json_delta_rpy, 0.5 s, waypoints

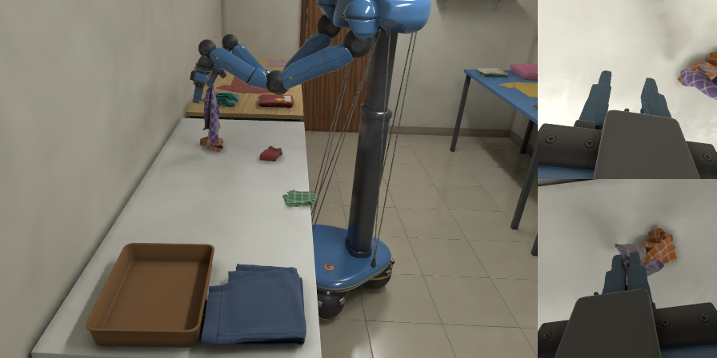R 655 -227 355, 45 -5 -89, -10 -100 0, 7. L 718 14 356, 24 -4 -97, -18 -98 0, 38. Base. Camera 696 1974 950, -14 -88 -45, -99 14 2

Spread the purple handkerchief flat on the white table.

{"right": {"position": {"x": 0.0, "y": 0.0, "z": 0.1}, "grip": 0.06}, "left": {"position": {"x": -0.2, "y": 0.3, "z": 0.1}}, "base": {"forward": 0.1, "left": -0.2, "turn_left": 0.0}}
